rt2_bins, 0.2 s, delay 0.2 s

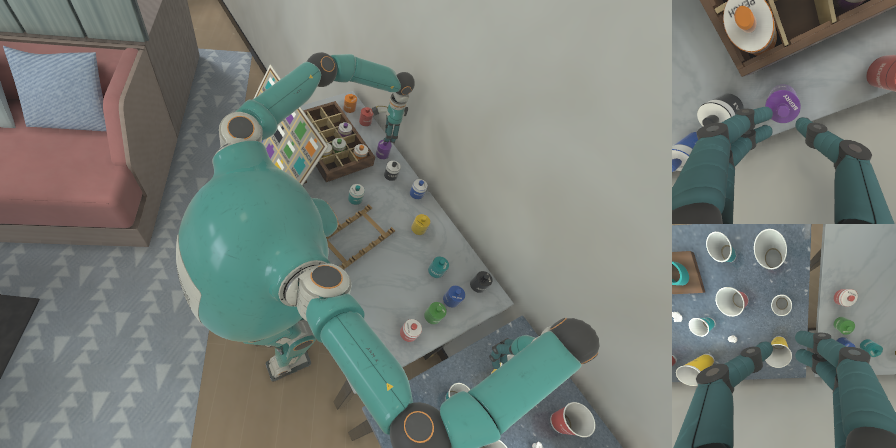R 334 -542 1108, -1 0 -100, 0 100 0, 25, tips 0 -21 145, 12 20 147, -12 20 147. L 613 314 892, 0 1 -100, 44 90 1, 25, tips 0 22 146, 12 -21 146, -12 -20 147. Base. Camera -148 -491 1970, 31 43 -85, 88 -47 9

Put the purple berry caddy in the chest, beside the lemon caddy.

0 128 128 128 128 128 128 205 128 128 128 128 128 128 128 128 128 128 129 117 128 128 128 205 128 128 128 128 128 128 128 128 128 128 128 128
